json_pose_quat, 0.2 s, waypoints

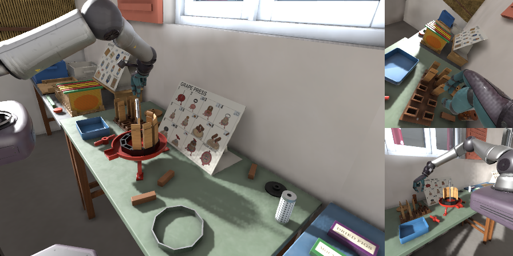R 601 259 205, -1 5 -100, 14 99 5, 17, tips 15 30 124, 24 63 125, 7 63 125, -10 40 66, -22 39 60. Base. Camera 160 -727 569, 56 69 -46, 79 -61 5
{"arm": {"position": [0.601, 0.259, 0.205], "rotation": [0.004, -0.069, -0.997, -0.023], "gripper": 0.017, "thumb": [0.015, 0.030, 0.124], "index": [0.024, 0.063, 0.125], "middle": [0.007, 0.063, 0.125], "ring": [-0.010, 0.040, 0.066], "little": [-0.022, 0.039, 0.060]}, "base": [0.000, 0.000, 0.000]}

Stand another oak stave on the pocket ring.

{"arm": {"position": [0.623, 0.315, 0.174], "rotation": [0.001, 0.013, -1.000, -0.025], "index": [0.023, 0.062, 0.125], "middle": [0.007, 0.063, 0.126], "ring": [-0.010, 0.040, 0.065], "little": [-0.021, 0.039, 0.059]}}
